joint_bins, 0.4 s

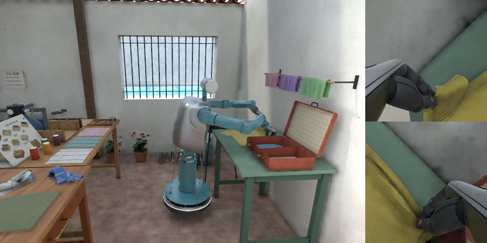R joints 95 29 -81 83 50 -70 56, 688 -136 31, 0 0 -100, 100 3 0, 0, tips 15 39 125, 21 51 126, 5 49 125. L joints 101 26 -79 73 55 -72 51, 722 159 85, 1 0 -100, -100 -4 -1, 0, tips 17 -39 125, 22 -50 126, 8 -48 126. Torso joints 154. Base. Camera -124 -1820 682, 4 96 -27, 100 -4 0

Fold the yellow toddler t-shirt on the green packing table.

129 130 129 134 128 124 130 0 128 128 128 128 128 128 128 128 128 135 144 126 167 132 111 147 1 128 128 128 128 128 128 128 128 128 128 128 128 128
